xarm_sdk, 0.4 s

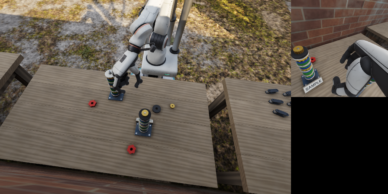R 542 -124 239, 34 25 -91, 60 -80 0, 33, tips 22 29 161, 22 104 162, 9 62 105, -14 57 93, -30 56 85. Base. Camera 922 -24 853, -49 -2 -87, -11 99 4
arm.set_servo_cartesian([542.0, -123.6, 238.6, 179.8, -24.8, 36.7])
arm.set_gripper_position(207)
arm.move_thumb(21.6, 28.6, 161.1)
arm.move_index(22.2, 104.4, 162.4)
arm.move_middle(9.1, 61.7, 105.2)
arm.move_ring(-14.2, 56.6, 93.2)
arm.move_little(-30.1, 55.5, 84.8)
base.move(0.0, 0.0, 0.0)

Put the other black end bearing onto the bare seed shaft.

arm.set_servo_cartesian([536.8, -59.8, 182.7, 180.3, -25.1, 28.4])
arm.set_gripper_position(211)
arm.move_thumb(21.8, 28.9, 161.5)
arm.move_index(22.4, 104.0, 162.7)
arm.move_middle(9.1, 61.7, 105.4)
arm.move_ring(-14.1, 57.2, 93.7)
arm.move_little(-29.7, 55.5, 84.8)
base.move(0.0, 0.1, 0.0)
